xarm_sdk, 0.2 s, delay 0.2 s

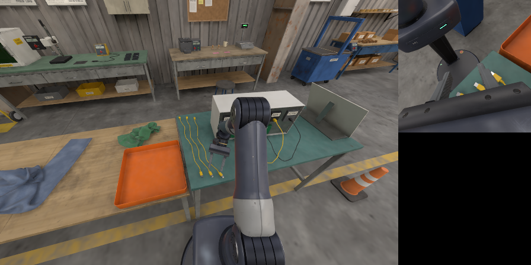R 400 64 120, -71 24 -66, 32 95 0, 55. Base. Head 0 45. Camera 23 153 760, 71 0 -70, 0 -100 0
arm.set_servo_cartesian([400.4, 64.4, 120.2, 179.8, -49.0, 161.6])
arm.set_gripper_position(424)
base.move(0.0, 0.0, 0.0)
head.move(0.0, 44.7)

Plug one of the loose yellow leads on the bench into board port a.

arm.set_servo_cartesian([408.9, 52.8, 105.8, 181.5, -50.4, 178.1])
base.move(0.0, 0.1, 0.0)
head.move(0.1, 44.7)
